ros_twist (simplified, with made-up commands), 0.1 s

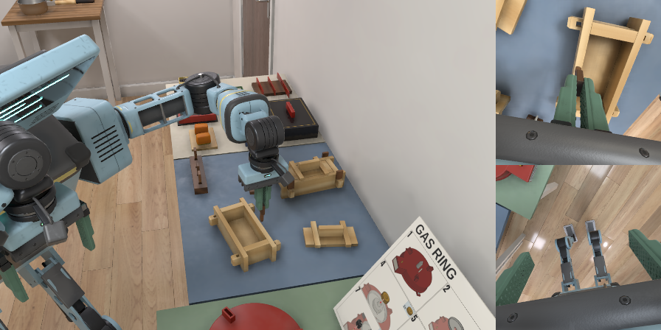R 426 -68 350, 0 0 -100, 0 -100 0, 110. L 474 434 135, -1 0 -100, -53 -85 1, 7. Base. Camera 930 -270 878, -46 65 -60, 82 58 0

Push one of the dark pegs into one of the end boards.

right_twist: {linear: {x: 0.000, y: 0.000, z: 0.000}, angular: {x: 0.00, y: 0.00, z: 0.00}}
right_gripper: {position: 0.110}
left_twist: {linear: {x: 0.152, y: -0.056, z: -0.044}, angular: {x: 0.02, y: -0.01, z: 0.06}}
left_gripper: {position: 0.000}
cmd_vel: {linear: {x: 0.000, y: 0.000}, angular: {z: 0.00}}
